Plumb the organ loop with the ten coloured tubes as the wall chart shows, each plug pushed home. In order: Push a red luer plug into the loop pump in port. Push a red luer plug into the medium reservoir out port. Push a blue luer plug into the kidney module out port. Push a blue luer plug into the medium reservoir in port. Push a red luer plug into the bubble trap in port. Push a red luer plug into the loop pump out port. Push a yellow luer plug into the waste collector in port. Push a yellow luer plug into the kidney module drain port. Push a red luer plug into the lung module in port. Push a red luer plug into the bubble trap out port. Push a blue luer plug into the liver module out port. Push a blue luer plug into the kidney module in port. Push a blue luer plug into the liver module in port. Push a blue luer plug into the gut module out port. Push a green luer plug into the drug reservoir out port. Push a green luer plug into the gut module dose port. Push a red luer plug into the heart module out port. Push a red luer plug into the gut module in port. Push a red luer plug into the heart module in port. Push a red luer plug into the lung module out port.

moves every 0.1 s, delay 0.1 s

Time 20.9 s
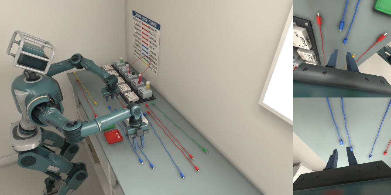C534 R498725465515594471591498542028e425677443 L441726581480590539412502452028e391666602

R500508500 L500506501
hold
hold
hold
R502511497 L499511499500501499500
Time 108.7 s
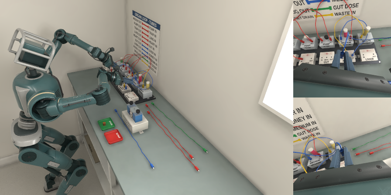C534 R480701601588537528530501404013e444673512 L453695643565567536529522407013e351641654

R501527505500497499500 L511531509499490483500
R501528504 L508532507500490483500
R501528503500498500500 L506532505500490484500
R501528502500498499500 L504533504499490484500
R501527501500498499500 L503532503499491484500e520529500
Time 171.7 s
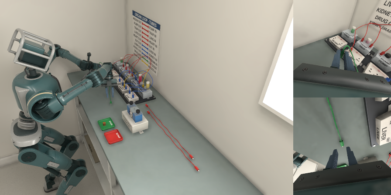C534 R440730597507594466598500520028e430664543 L405713690534541584593499463013e323679682

R501511499e500502502
R501522499
R501523499
R500519500
R499515500
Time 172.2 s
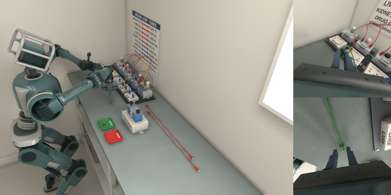C534 R440738597507594465598500520028e430666543 L405713690534542584593499463013e323679682

R500512500
R500507500
hold
R500503500500500501472
hold
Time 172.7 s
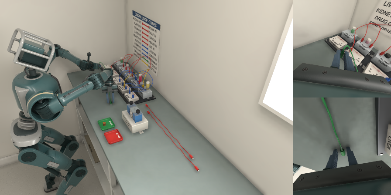C534 R440742597507594466598500520028e431669544 L405712690534541584593499463013e323679682

hold
L500500500
hold
hold
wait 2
R499490500 L503493503
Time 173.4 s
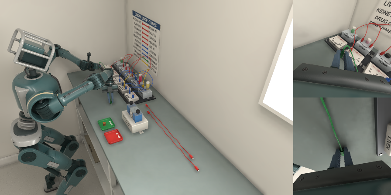C534 R440742597507594466598500520013e431669544 L405713690534541584593499463013e323679682

R499475500500500500500 L506485507500501500500
R500461502502501497500 L508477509
R500456505504502495500 L510474511500502500500
R501457508507504491500 L511473512
R501460510510505488500 L511472513500502500500
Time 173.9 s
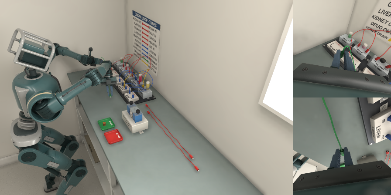C534 R440725598511595470598494518013e429661542 L409702695536542584592499461013e322677682

R500462512512504487500e488471490 L511472513
R500462514512504488500e487473492 L512472513500502500500
R500462517513504488500e487476494 L512473513
R499462520514504488500 L512473513500502499500
R498462523514503489500 L512474514
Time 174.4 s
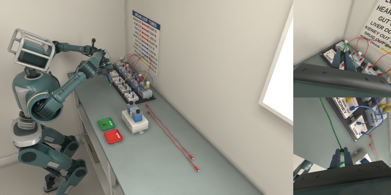C534 R440704606532594490595468505013e423646537 L415687702538543582591499458013e323672681

R498462526515503490500 L512474515500502500500
R497464528516503491500 L514475515e509488495
R496465530516503491500 L514476515500501500500
R496466533516502492500 L515477517501502500500
R496467536516502493500 L516479519
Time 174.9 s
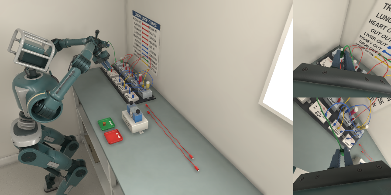C534 R438683621548586514587453488013e415638538 L422673710540543581590499456013e328667678

R496470538517503494500 L518484520500502500500
R496472540518503494500 L519489521
R497476542518503495500 L519497523500502500500
R499481543518503496500 L519505523
R503491545518503497500 L518515520500502499500
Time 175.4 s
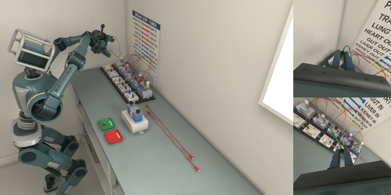C534 R436668643558572537581452467013e406638547 L432668722543544579588500453013e336665676

R508501544518503498500 L516522517
R511515537518504499500e501521518 L512526514500501500500
R513526529518504499500e511522511 L510528512500502500500
R512534521518504500500e517520505 L508530509
R510537515517505501500e514517503 L506531507500502500500
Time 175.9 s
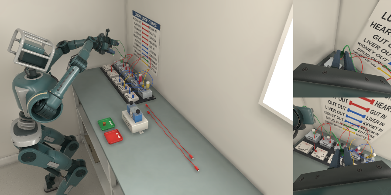C534 R441674663563555554577465446013e404648558 L440681731545543578587499450013e342670676

R509538511517506502500 L505531505
R507538508517506503500e511517504 L504531505500502500500
R506538506517506504500e515524504 L504532504
R505538504516507505500e515531505 L503532503500501500500
R504539503514507504500e510531506 L503532502500502500500e501510502
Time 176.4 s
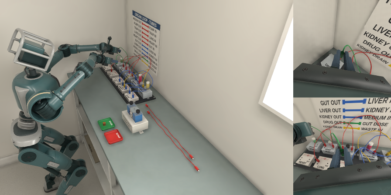C534 R445695668567540562571489431013e412659560 L443698734548543577585499448013e343677677

R504541503511506503500 L501532502
R502546502506503502500 L501532501500502501500
R501548501 L501532500
R501539501 L500525500500501500500
R501527500 L500516500
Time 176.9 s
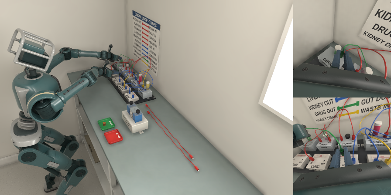C534 R447720669570535562566501425013e415675564 L443715734549543575584500445013e343684678

R500514499 L500507500
hold
L500500499
hold
hold
hold
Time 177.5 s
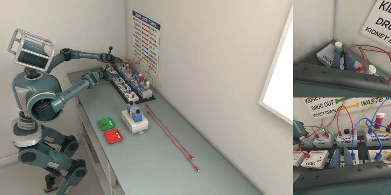C534 R447725669570535562566501425013e415680565 L443718734550543575583500445013e343686678

R500504500 L500504500499500500500
R500507501 L500508500
R499507501e501509501 L501508500
R499505500e503509499 L501505500
R500504499 L500503500
R500502500 L499502500
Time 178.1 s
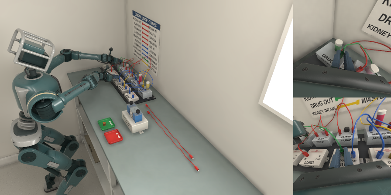C534 R447727669570535562566501425013e415683565 L444721734550544575583499445013e344687678

R500502500 L499502500
R500503500 L500503500
R499507500499500501500 L500509501498500501500
R498512501497500503500 L500515501497500503500
R498517501496499504500 L499520501496500504500
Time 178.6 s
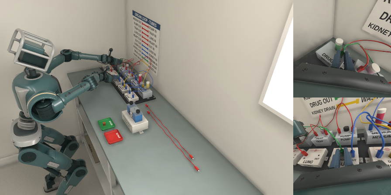C534 R447728669570535562566501425013e415684565 L444722734550544574583499445013e344688678

R497522501496499505500 L499526502495499505500
R497525502496500506500 L498530502495499505500
R496528502495500507500 L498531502495500505500
R496525502495499506500 L498532502
R496524502 L498530502
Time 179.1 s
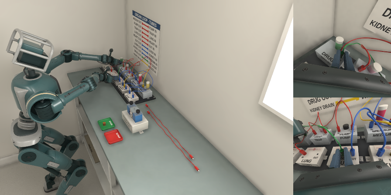C534 R447730669570537562566501425013e415686566 L444724735549546574583499445013e345689677

R497517501497499503500 L499521502497499504500e502499499
R498508501499500501500 L499511501499499501500
R499503501500500500500 L500504500500500500500
R500498501501500500500 L500499500501500499500
R500498501501500500500 L500498500
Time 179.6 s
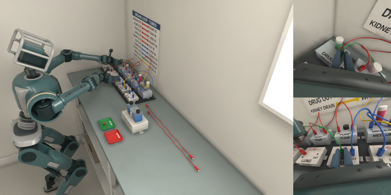C534 R447730669570535562566501425013e415685565 L444724734550545574583500445013e344688678

hold
hold
R500497501501500499510 L500498500501500499510
R500497501501500499509 L500498500501500499508
hold
